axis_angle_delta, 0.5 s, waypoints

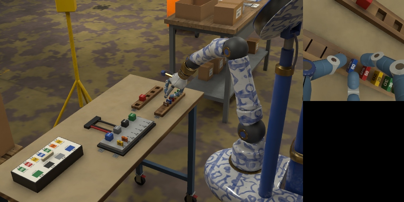R 552 -190 79, 55 1 -84, 0 -100 -1, 24, tips 0 -20 146, 17 10 146, -17 10 146. Base. Camera -268 1288 1023, 46 -73 -50, -86 -51 -3

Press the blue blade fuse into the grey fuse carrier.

position: 0.0 -1.6 -1.6; rotation: -0.86 -0.41 -0.30 0.2; gripper: 2.3; thumb: 0.0 0.1 0.0; index: 0.0 0.0 0.0; middle: 0.1 0.0 0.0
